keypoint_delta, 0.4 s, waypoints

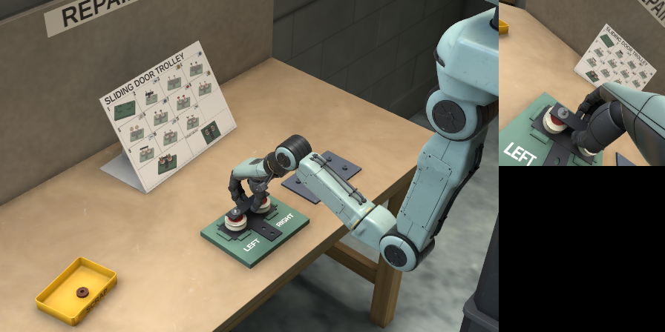R 11 1310 1514, -2 100 4, -74 -4 68, 25, tips 19 33 148, 31 77 150, 8 77 149, -14 52 67. Base. Camera 1390, 1 62 79, 100 -1 0

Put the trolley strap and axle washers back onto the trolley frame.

R500499500505500495495500505t500495500i500505500m500505500r500500500 B500500500
